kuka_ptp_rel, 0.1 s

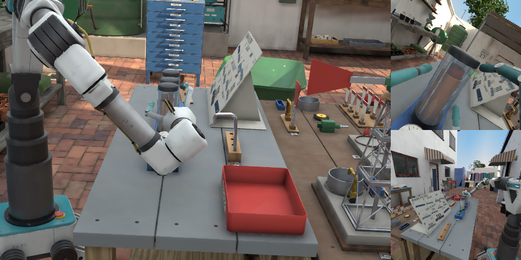R joints 77 96 -120 80 7 95 132, 369 -447 143, 25 97 -1, 97 -25 2, 99, tips 0 -56 200, 48 28 199, -48 28 200. Torso joints 285. Base. Camera -129 -1680 574, 40 85 -36, 91 -40 6

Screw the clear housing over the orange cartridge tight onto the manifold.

PTP_REL {A1 0.97, A2 1.68, A3 2.44, A4 1.43, A5 -1.05, A6 -0.26, A7 3.27}
GRIP(99.4)
